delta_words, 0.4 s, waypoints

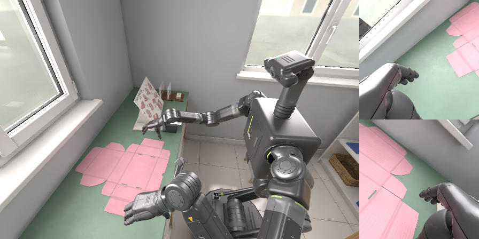R -162 773 823, -14 99 3, -97 -14 22, 96, tips 15 -12 123, 21 106 124, 4 106 125, -13 107 122, -28 104 102. L -80 571 241, 0 100 0, 99 0 -12, 96, tips 15 12 123, 21 -106 124, 4 -106 125, -12 -107 122, -28 -104 102. Base. Camera 1611, 2 61 79, 100 -3 0

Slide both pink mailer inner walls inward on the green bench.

R left 13 down 24 away 5 tipright 3t500500500i500500500m500500500r500500500l500500500 L left 74 down 93 away 72 tipaway 1 cw 2 tipleft 3 B500500500
